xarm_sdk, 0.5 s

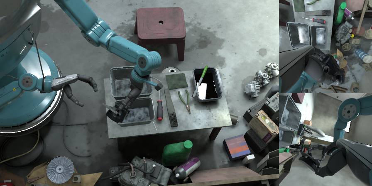R 462 81 568, 93 3 -37, 10 94 33, 62, tips 15 8 124, 21 86 126, 4 86 125. L 587 140 542, -4 -91 -40, 18 -40 90, 71, tips 15 -5 125, 22 -91 125, 4 -91 126. Camera 987 -300 1836, -27 36 -89, 79 62 2
right.set_servo_cartesian([461.9, 81.4, 568.3, 138.1, 60.3, 135.8])
right.set_gripper_position(552)
right.move_thumb(15.1, 8.3, 124.4)
right.move_index(21.1, 85.7, 125.5)
right.move_middle(4.2, 85.6, 125.1)
left.set_servo_cartesian([587.5, 139.7, 541.7, 114.2, 10.5, 2.1])
left.set_gripper_position(627)
left.move_thumb(15.0, -4.9, 124.9)
left.move_index(21.6, -90.6, 125.2)
left.move_middle(4.3, -90.9, 125.7)

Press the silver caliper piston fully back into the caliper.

right.set_servo_cartesian([461.8, 81.2, 568.5, 138.1, 60.3, 135.8])
right.set_gripper_position(556)
right.move_thumb(15.3, 7.9, 124.4)
right.move_index(21.0, 85.9, 125.5)
right.move_middle(4.1, 85.9, 124.8)
left.set_servo_cartesian([587.1, 126.5, 548.4, 111.5, 12.1, 3.4])
left.set_gripper_position(498)
left.move_thumb(17.3, -37.6, 120.8)
left.move_index(20.3, -64.6, 123.3)
left.move_middle(4.4, -79.1, 124.5)
